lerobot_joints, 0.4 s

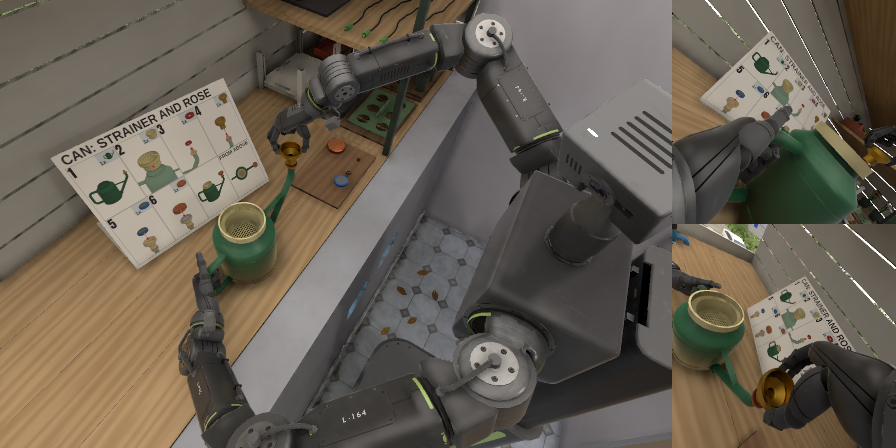R joints 121 30 -121 90 100 -44 28, 597 -82 234, -1 -1 -100, 86 51 -1, 45, tips 11 10 105, 20 68 105, 5 68 105, -8 34 49, -18 34 45. L joints 71 52 -109 74 43 46 124, 583 181 99, -4 -100 1, -100 4 -1, 0, tips 57 -79 67, 19 -36 49, 4 -35 44, -10 -35 44, -24 -39 54. Torso joints 787. Base. Camera 220 442 834, 24 -54 -81, -85 -51 9
{"right_j1.pos": 120.6, "right_j2.pos": 30.3, "right_j3.pos": -120.6, "right_j4.pos": 90.3, "right_j5.pos": 100.4, "right_j6.pos": -43.9, "right_j7.pos": 27.7, "right_grip.pos": 56, "right_thumb_x.pos": 10.8, "right_thumb_y.pos": 10.0, "right_thumb_z.pos": 104.6, "right_index_x.pos": 20.2, "right_index_y.pos": 68.2, "right_index_z.pos": 105.5, "right_middle_x.pos": 4.8, "right_middle_y.pos": 67.6, "right_middle_z.pos": 105.3, "right_ring_x.pos": -8.2, "right_ring_y.pos": 34.5, "right_ring_z.pos": 49.4, "right_little_x.pos": -17.9, "right_little_y.pos": 34.0, "right_little_z.pos": 44.5, "left_j1.pos": 70.7, "left_j2.pos": 51.6, "left_j3.pos": -108.8, "left_j4.pos": 73.7, "left_j5.pos": 42.9, "left_j6.pos": 46.2, "left_j7.pos": 124.1, "left_grip.pos": 0, "left_thumb_x.pos": 57.1, "left_thumb_y.pos": -79.0, "left_thumb_z.pos": 66.9, "left_index_x.pos": 18.8, "left_index_y.pos": -35.8, "left_index_z.pos": 49.1, "left_middle_x.pos": 4.1, "left_middle_y.pos": -35.3, "left_middle_z.pos": 44.4, "left_ring_x.pos": -10.1, "left_ring_y.pos": -35.0, "left_ring_z.pos": 44.0, "left_little_x.pos": -24.3, "left_little_y.pos": -39.2, "left_little_z.pos": 53.5, "t1.pos": 787.1, "forward.pos": 0.0, "left.pos": 0.0, "turn_left.pos": 0.0}

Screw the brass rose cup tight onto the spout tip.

{"right_j1.pos": 125.7, "right_j2.pos": 15.2, "right_j3.pos": -126.6, "right_j4.pos": 88.7, "right_j5.pos": 88.0, "right_j6.pos": -67.7, "right_j7.pos": 94.6, "right_grip.pos": 38, "right_thumb_x.pos": 14.9, "right_thumb_y.pos": 20.9, "right_thumb_z.pos": 103.6, "right_index_x.pos": 19.2, "right_index_y.pos": 64.3, "right_index_z.pos": 105.5, "right_middle_x.pos": 4.8, "right_middle_y.pos": 63.1, "right_middle_z.pos": 104.5, "right_ring_x.pos": -8.2, "right_ring_y.pos": 34.7, "right_ring_z.pos": 49.3, "right_little_x.pos": -18.1, "right_little_y.pos": 33.9, "right_little_z.pos": 44.4, "left_j1.pos": 71.5, "left_j2.pos": 51.8, "left_j3.pos": -109.4, "left_j4.pos": 74.1, "left_j5.pos": 42.5, "left_j6.pos": 45.4, "left_j7.pos": 125.1, "left_grip.pos": 0, "left_thumb_x.pos": 53.7, "left_thumb_y.pos": -80.7, "left_thumb_z.pos": 67.3, "left_index_x.pos": 19.0, "left_index_y.pos": -37.6, "left_index_z.pos": 47.0, "left_middle_x.pos": 4.1, "left_middle_y.pos": -38.1, "left_middle_z.pos": 43.7, "left_ring_x.pos": -10.2, "left_ring_y.pos": -36.3, "left_ring_z.pos": 42.2, "left_little_x.pos": -24.5, "left_little_y.pos": -39.8, "left_little_z.pos": 52.1, "t1.pos": 785.8, "forward.pos": -0.1, "left.pos": -0.1, "turn_left.pos": 0.0}
